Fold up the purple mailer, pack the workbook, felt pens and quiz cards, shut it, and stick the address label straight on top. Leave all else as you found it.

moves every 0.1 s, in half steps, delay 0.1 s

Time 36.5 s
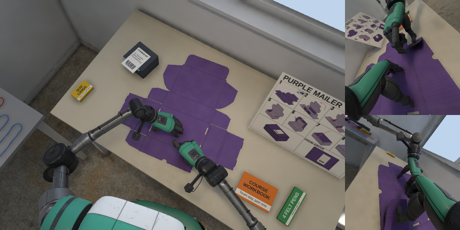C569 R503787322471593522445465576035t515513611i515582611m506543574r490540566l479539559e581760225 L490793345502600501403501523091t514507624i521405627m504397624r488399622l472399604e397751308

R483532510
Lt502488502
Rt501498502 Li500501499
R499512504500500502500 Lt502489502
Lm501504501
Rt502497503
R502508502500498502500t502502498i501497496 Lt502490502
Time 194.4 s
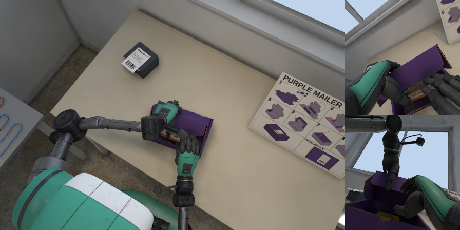C569 R504762329488537592526411539045t515517624i521576626m504577625r487579622l472579609e502780192 L498757344511599495463499407096t515512623i521395624m504394625r488393621l472396602e405743337

Rr500498500 L493452479467500513500e526456514
L494466485473500512500e516458514
L496482488481502507500m500503500e507472509
L497496490490502503500m500504501e501486506
L497498496496500501500i500501500
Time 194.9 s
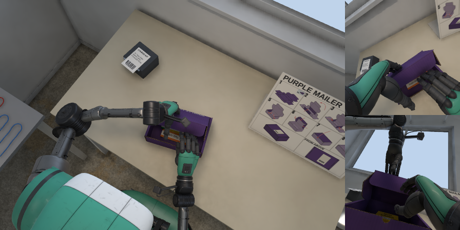C569 R504762329488537592526412539045t515517624i521576626m504577625r487576621l472579609e501780192 L496749339503596472464475410096t515512623i521394624m504392625r488393621l472396602e410735340

Rr500502500 L500500498
Rr500503500 Lm500504501
hold
L500500498500498500500t500497501i501500500m500501500r500505500l500502501
Rr500503501 L502500502504490499500t500492501r500510500l500506503e499486504
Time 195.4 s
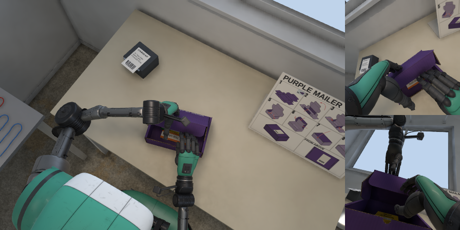C569 R504762329488537592526412539045t515517624i521576626m504577625r488576621l472579609e501780192 L496749339503596472465475410096t515512623i521396625m504394626r488393621l472396602e410734340

R500502500r500504501 L505500505506484499500t500489501m500500499r500513500l500508504e497474507
L505502505506488497500t500488501i500499500r500513500
L503504504506496497500t500489500m500499500r500499501l500505502e491482505
L501506504506500499500t500489500l500507503
L501504504506500499500t500489500l500512503e491484505
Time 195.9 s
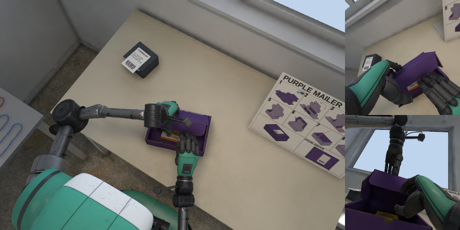C569 R504763329488537592526412539045t515517624i521576626m504577625r488580622l472579609e502780192 L497749340506597477471479407086t515496625i521396625m504393625r488403622l472405607e409730341

R500502500r500499500 L501504504504500499500t500487500l500515502e492490503
Rr500498500 L501502504506500497500t500496500i500505501m500503500l500495498
Rr500497500 L501504504506500497500t500494499i500508501m500505500l500487497
L501504504t500495499i500508501m500506500l500488497
R500500502 L500506502504500499500l500497499
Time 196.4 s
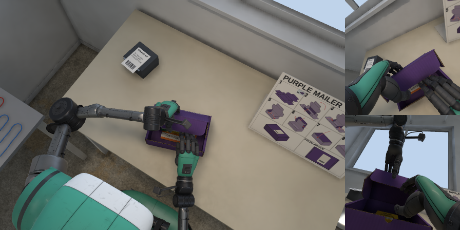C569 R504763329488537592526412539045t515517624i521576626m504576625r488578622l472579609e502780192 L497750342507598481471484406070t515484624i521400625m504397625r488400622l472404607e407728342

R500502500 L502504502506500499500t500496500i499506501m500504500l500501500
L502504502506500499500i499506501l500501500
Rm500502501 L503504504504500497500t500498500i499506500m500503500
L501504504504500497500t500498499i500506500m500503500l499500500
L501504504506500499500t500498499
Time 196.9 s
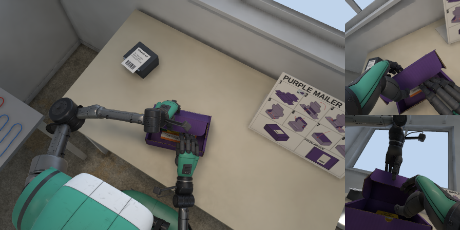C569 R504763328488537592526412539045t515517624i521576626m504576625r488577622l472579609e502780192 L498751343509599486471489405060t515478624i521405625m504402625r488400622l474410609e407728342

L500504502506500499500t500498500i500504501m500502500
R500502500 L500504502t500498500i500504500m500502500l499499500
L501504504504500497500i500504500
L501504504504500499500
Rm499502500 L501504504506500499500t500498500i500503500m500502500
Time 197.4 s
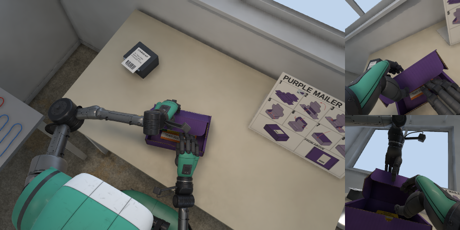C569 R504763328488537592526412539045t515517624i521576626m504577626r488577622l472579609e502780192 L498752344510599490471493405054t515476623i521409625m504405625r488400622l472409609e406729342

R500502500 L501504504506500499500l500501500
L501504504506500497500i500503500
Rm500500499 L501504504t500496499m500501500
Rm501499500 L501504504504500499500l500501500
L500504502506500499500m500501500
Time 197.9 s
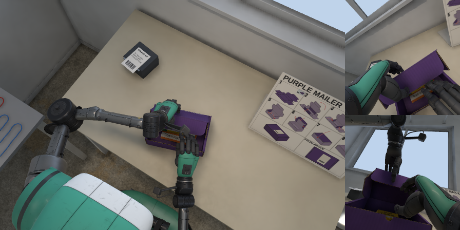C569 R504764328488537592526412539046t515517624i521576626m503578625r488577622l472579609e502780192 L498752344511599494470498404052t515476623i521411625m504407625r488400622l472410609e405729342

R500502500m500499500 Lt500496500
L500502502m500501500
Li500502500
Lm500501500l500501500
Lm500501500
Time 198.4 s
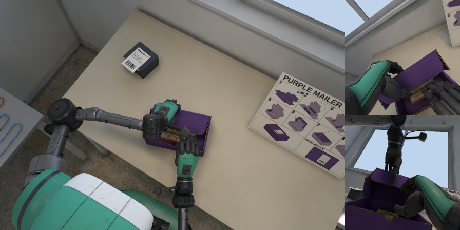C569 R504764328488537592526412539045t515517624i521576626m504577625r488577622l472579609e502780192 L498753344512599497470500405049t515474624i521412625m504408625r488400622l473411609e405729342

R502498484 Lt501496499i500502500
R504494457 L501498504502500500500m500501500
R523504446496492499500 L499496504
R548518457493480495500 L499496504504502499500
R569526476491470493500 L500502498508502499500t500497500i500503501
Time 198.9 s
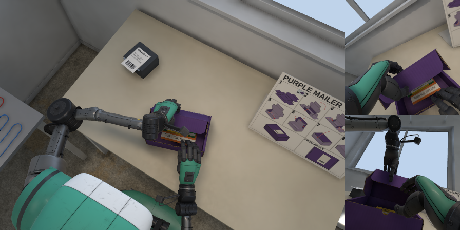C569 R507764320485539591524412541045t515517624i521576626m504577625r488577622l472579609e507776184 L498752345512599497470501405047t516473623i521412625m504409625r488400622l473412609e405729342

R579522491490466489500 L499510492514502496500
R578514497488466488500 L495518482520500495500t499498500
R574506495488466486500 L495524477525500494500t499497500i500502500
R572502494488468484500 L494530475529500494500
R572500492485468482500 L494536473531500491500
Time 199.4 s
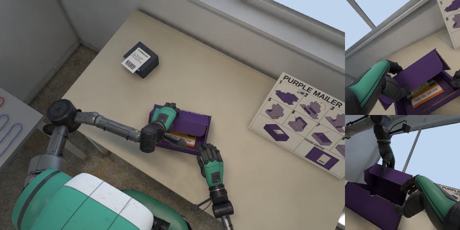C569 R525769317465549579501415553045t515517624i521576626m504577625r488577622l472579609e555750187 L497755342515598513470517406047t516473624i521413626m504409625r488400622l473412609e404730342

R569496488483470482500 L492538475533500491500m500501500l500501500e501514496
R567494486479472483500 L493540477533500491500i500502500e505512495
R561492485477476481500 L495542479533500493500
R552490484475478481500 L495544480533500493500t499498499m500501500l500501500
R545490487473478482500 L496542484533500491500
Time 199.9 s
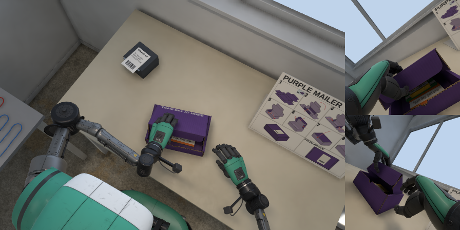C569 R541768314458567561474426563045t515517624i521576626m504577625r488577622l472579609e569724194 L496764337522589540472546415045t515472624i521413626m504410625r488400622l473413609e404734341

R537488493471480480500 L496540488529500492500
R530488500473480480500 L499530492520500495500i500503500
R521488507473480480500 L500516498510500499500
R514492510480486485500 L500506502
R507496507489494492500
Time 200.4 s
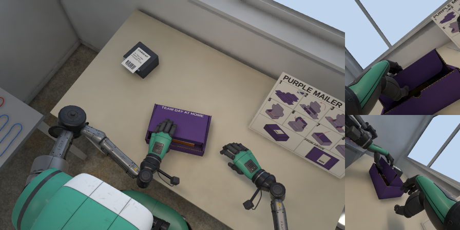C569 R549766312462585537451448570045t515517624i521576626m504577625r488577622l472579609e570723198 L495769335526579556474561425045t515472623i521413625m504411625r488400622l473414609e407738339

hold
hold
R500500500
L500500502498500500500
L503496506495498497500
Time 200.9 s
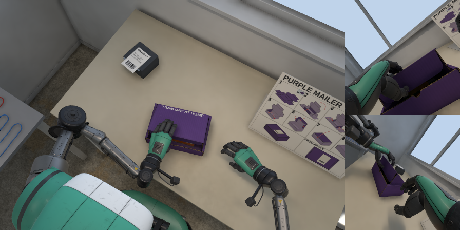C569 R550766312463587534449451571045t515517624i521576626m504577625r488577622l472579609e571724200 L496770335526579556474561425046t515472623i521412625m504411625r488400622l473414609e407738339

L503492510491494495500
L503492510486494498500
L503496506480496503500t501497500e496494503
L500500502475498506500
L500504500471500506500
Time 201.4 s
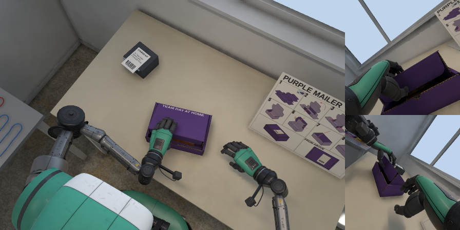C569 R550766312463587534449451571045t515517624i521576626m504577625r488577622l472579609e571724200 L496768336525585547478552418047t514474624i521413625m504410625r488400622l473414609e407738339

L500510500467500509500t502495499i500503500
L500510502465500511500
L501510504463500511500
L501508504463500509500e490498501
L501508504463500509500i499501500e492496503
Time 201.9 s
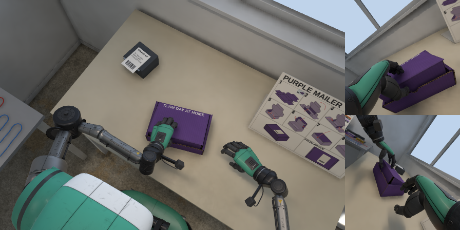C569 R550766312463586534449451571045t515517624i521576626m504577625r488577622l472579609e571724200 L496770335517597518475522406048t515475624i521414625m504409625r488400622l473414609e404739339

L501510506463500509500i499502500
L501510506465500509500t500493498i500502500
L501508506469500509500t500492498i500503500m500503500
L501508504473500506500t500496499i500501500
L500508502477500505500t500503500
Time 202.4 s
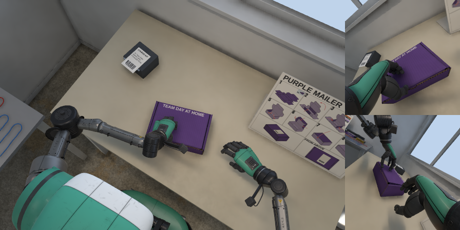C569 R550766313463587534449451571045t515517624i521576626m504577625r488577622l472579609e571724200 L496772335510599493474496403040t515468622i521417625m504409625r488400622l473414609e403739339

L500508502480500505500t500503501i500501500m500503501l500501500
L502504502486500504500t500501500i500502500r500501500
L500506500492500501500t500498500m500502500
L500500500502500500500t501497499i500502500m500502500
Lt501496499i500503500m500503500r500503501l499501500
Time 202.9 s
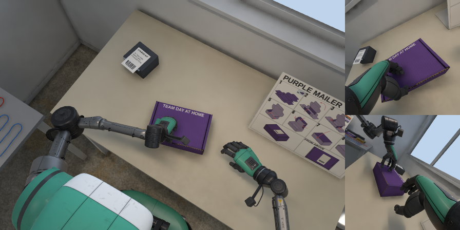C569 R550766312463587534449451571045t515517624i521576626m504577625r488577622l472579609e571724200 L496773335508598482475484405039t515470623i521419625m504412625r488399621l473415609e404739339

Lt501496499i500503500
Lt500496499i500504500m500502500l500502500
Lt500496499i500504500m500503500l500502500
L500502498498500500500t500496499i500504499m500503499
L499508496492500501500t500496499i500504499m500504499l500502500
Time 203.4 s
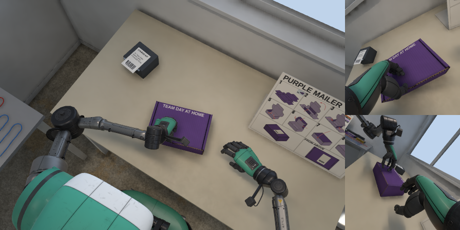C569 R550766313463587534449451571045t515517624i521576626m504577625r488577622l472579609e571724200 L496773335508598483474486404029t516464621i521424625m504416625r488401622l473418609e404739339

L499512494490498501500t499517503i500501500m500509500r500527499l500505500
L499514494r500531498
L499514494494500501500t499516503r499533498
Lr499517497
L499506496r500499501
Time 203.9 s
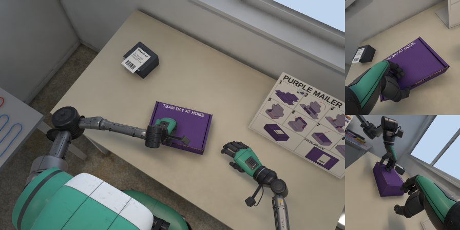C569 R550766313463587534449451571045t515517624i521576626m504577625r488577622l472579609e571724200 L496774334508598480475482405039t515480624i521426625m504426624r487432620l473423609e404740339

Rt500502500i500498500m500499500r500498500l500497500 L499504496t500499500i500501500l500502500
Rt500505500i500494500m500495500r500495500l500494500 L497480508500504498500m500499501r500494502l500503500
Rr500495500l500494500 L494448525503508493500t501491499i500504500m500501501
Rt500505500i500494500m500495500r500495500l500494500 L482442557512512486500t501482496i500509498m500504499
Rt500504500i500494500m500495500r500495500l500494500 L472464583519518481500t502480495i500510498m500506499r500499500
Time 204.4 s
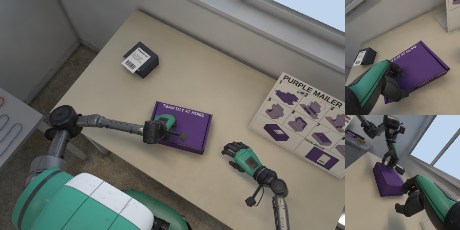C569 R550766313463586534449451571036t515521624i521571626m504573625r488573622l472573609e571724200 L495767338510598481471484405033t515476624i521428625m504426625r487428621l473425609e402738339

Rt500504500i500494500m500495500r500495500l500495500 L458490599525520478500t499506501i500498500m500501500
Rt499504500i500494500m500495500r500495500l500495500 L450502600527520478500i500494502e388488480
Rt499505500i500494500m500495500r500495500l500495500 L443510597531518479500e389486472
Rt500505500i500494500m500495500r500495500l500495500 L441516593534518481500t500506501
Rt500505500i500494500m500495500r500495500l500495500 L436518590534516483500
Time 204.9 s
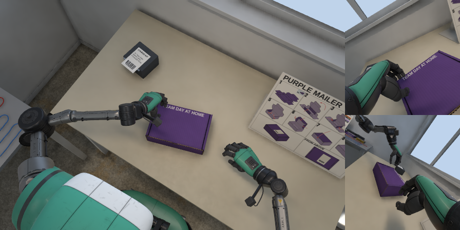C569 R550766313463586534449451571021t515527625i521562626m504565625r488565622l472565609e571724200 L484766362525597501456512411034t515477624i521428626m504428625r487427621l472425609e378735336

Rt500505500i500494500m500495500r500495500l500495500 L432516591534516485500
Rt500505500i500493500m500495500r500495500l500495500 L428512589534518485500
Rt500505500i500493500m500495500r500495500l500495500 L428508587534518485500
Rt500505500m500495500r500494500l500495500 L429502585534518483500
Rt500505500m500495500r500494500l500495500 L431500581534518483500
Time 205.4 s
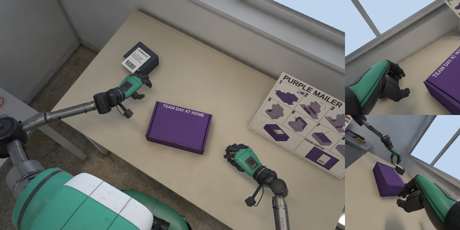C569 R550766313463586534449451571006t515535625i521553626m504557625r488557622l472557609e571724200 L467769386539589524446543427035t515478624i521428626m504428625r487427621l472426609e358730325

Rt500505500m500495500r500494500 L432496576534516483500
Rt500506500m500495500 L437496570532516483500
Rt500502499i500498499m500499500 L444502561532516483500
Rt501511496i500494497m500497498 L449508550530514484500
Rt502519492i499489495m501495497 L451518539532508483500
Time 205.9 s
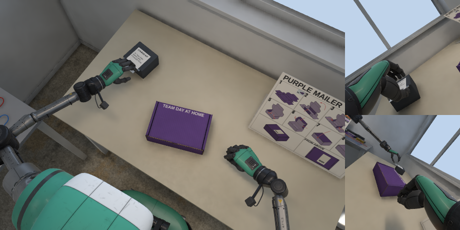C569 R550766313463586534449451571000t515540625i521551626m504551625r488551622l472553609e571724200 L452768404555573540445568452035t515478624i521428626m504428625r487427621l472426609e351731319

Rt501514495i499493497m501497498 L452526531534504485500
Rt501503499i500497499m500500501 L454544519536500485500
Rt501501500i500498500 L460554506538498486500
Rt501501499i500497499 L471552496531496489500
L487530496517496493500
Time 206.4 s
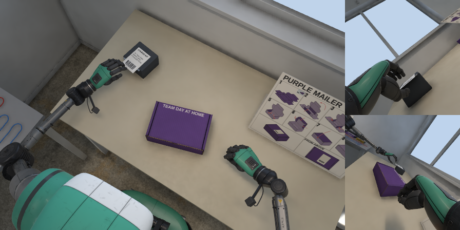C569 R550766313463587534449451571000t515542624i521552626m504550625r488550622l472553609e571724200 L441776409564551558453585477035t515478624i521428626m504428625r487427621l472426609e356753309

hold
hold
hold
hold
hold
L519496519
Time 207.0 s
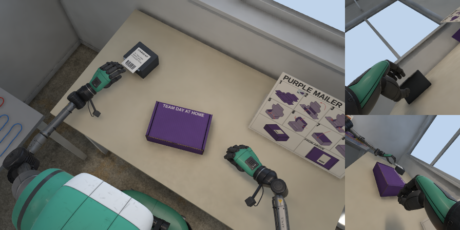C569 R550766313463587534449451571000t515541623i521551625m504550625r488550622l472553609e571724200 L440779409564547561455587480035t515478624i521428626m504428625r487427621l472426609e358758306

L538494539
L543496544
L533500534
L517498518
L507498505
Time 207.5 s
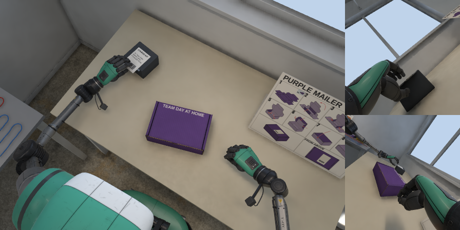C569 R550766313463587534449451571000t515541623i521551625m504550625r488550622l472553609e571724200 L448778417564547561455587480035t515478624i521428626m504428625r487427621l472426609e366759313

hold
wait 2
Lt500494500i500506500m500504501r500505500l500505500
hold
Li500506500m500505500r500505500l500505500
Lt500495500i500506500m500506500r500505500l500505500
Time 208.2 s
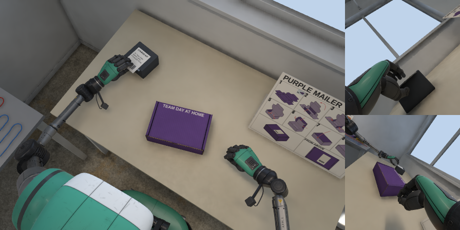C569 R550766313463587534449451571000t515541623i521551625m504550625r488550622l472553609e571724200 L448778418564547561455587480028t515474624i521432626m504431626r487431621l472429609e367759314

Lt500496500i500506500m500506500r500505500l500505500
Lt500496500i500506500m500505500r500505500l500505500
Lt500496500i500506500m500506500r500505500l500505500
Lt500496500i500506500m500506500r500505500l500505500
Lt500496500i500507500m500506500r500505500l500505500
